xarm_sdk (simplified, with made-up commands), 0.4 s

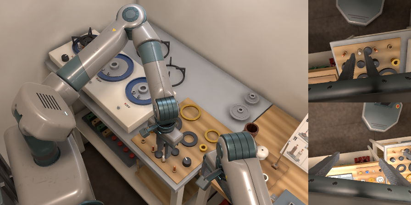R 432 -263 274, 0 0 -100, 0 100 0, 128. L 428 44 75, 0 1 -100, -28 96 1, 28. Base. Camera 108 -522 1135, 28 58 -77, 90 -44 0
right.set_servo_cartesian([431.6, -262.9, 273.8, 179.9, -0.1, 180.0])
right.set_gripper_position(850)
left.set_servo_cartesian([427.5, 43.6, 75.4, 179.6, 0.0, -163.7])
left.set_gripper_position(188)
base.move(0.0, 0.0, 0.0)

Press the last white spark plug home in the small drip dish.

right.set_servo_cartesian([431.5, -262.9, 273.9, 180.0, -0.2, 180.0])
left.set_servo_cartesian([427.1, 44.7, 55.6, 179.6, 0.0, -163.7])
base.move(-0.2, 0.1, 0.0)
